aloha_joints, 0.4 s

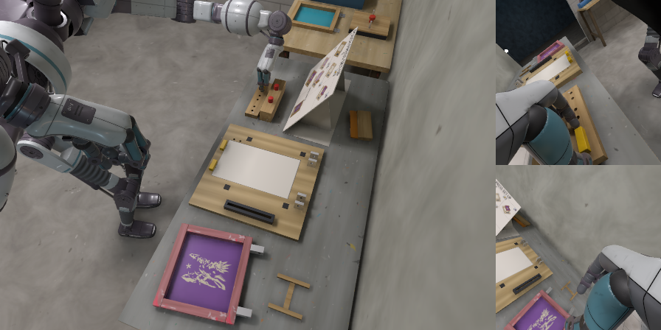R joints 32 79 48 120 90 -109 23, 442 -535 518, 0 0 -100, 100 0 0, 26, tips 22 26 153, 22 90 155, 9 54 93. L joints 78 40 -50 76 100 -90 -82, 743 227 42, 0 -6 -100, 32 95 -5, 29, tips 22 -23 153, 22 -92 155, 9 -54 93. Torso joints 461. Base. Camera 672 -872 997, 0 57 -82, 100 0 0
[1.364, 0.698, -0.876, 1.326, 1.740, -1.566, -1.437, 0.25, 0.022, -0.023, 0.153, 0.022, -0.092, 0.155, 0.009, -0.054, 0.093, 0.554, 1.381, 0.835, 2.095, 1.576, -1.910, 0.405, 0.22, 0.022, 0.026, 0.153, 0.022, 0.090, 0.155, 0.009, 0.054, 0.093, 0.461, 0.000, 0.000, 0.000]

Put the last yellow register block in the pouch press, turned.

[1.364, 0.698, -0.876, 1.326, 1.740, -1.566, -1.437, 0.08, 0.022, -0.032, 0.153, 0.023, -0.084, 0.155, 0.009, -0.054, 0.093, 0.554, 1.381, 0.835, 2.095, 1.576, -1.910, 0.405, 0.22, 0.022, 0.026, 0.154, 0.022, 0.090, 0.155, 0.009, 0.054, 0.093, 0.461, 0.000, 0.000, 0.000]
